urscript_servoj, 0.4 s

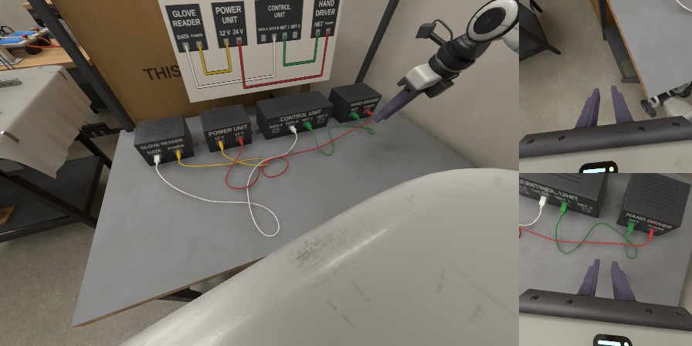R joints 66 107 -61 99 98 -75 -3, 369 -600 136, 33 -2 -94, -5 -100 1, 26. L joints 90 90 -72 114 98 -91 0, 403 417 161, 25 -12 -96, -42 -91 0, 26. Torso joints 271. Base. Head -29 52. Camera 136 -36 453, 54 -29 -79, -48 -88 0
servoj([1.1456, 1.8609, -1.0618, 1.7224, 1.7128, -1.3147, -0.0595]) # right
rq_move(204) # right
servoj([1.5771, 1.5627, -1.2591, 1.9811, 1.7030, -1.5851, 0.0015]) # left
rq_move(204) # left
set_torso([0.271])
set_base([0.000, 0.000, 0.0000])
set_head([-0.4987, 0.9076])

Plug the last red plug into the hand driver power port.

servoj([1.1837, 1.9861, -0.9956, 2.0683, 1.7828, -1.4027, 0.0923]) # right
servoj([1.5785, 1.5626, -1.2579, 1.9806, 1.7042, -1.5868, 0.0013]) # left
set_base([0.000, 0.000, -0.0001])
